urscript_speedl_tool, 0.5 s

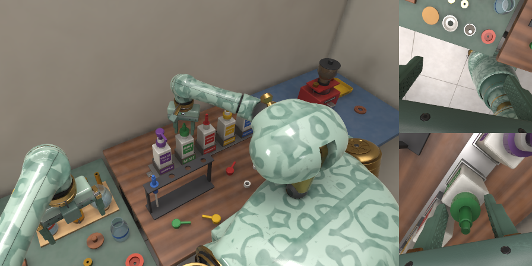R -43 828 839, 0 100 0, -99 0 15, 50. L -273 664 361, 0 100 0, 79 0 61, 110. Base. Camera 993, 1 71 71, 100 -2 0

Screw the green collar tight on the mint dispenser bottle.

speedl(in_tool([0.000, 0.000, -0.001, 0.00, 0.00, -0.02]), a=5) # right
rq_move(183) # right
speedl(in_tool([0.000, 0.000, 0.000, 0.00, 0.00, 0.00]), a=5) # left
rq_move(0) # left
set_base([0.000, 0.000, 0.000])
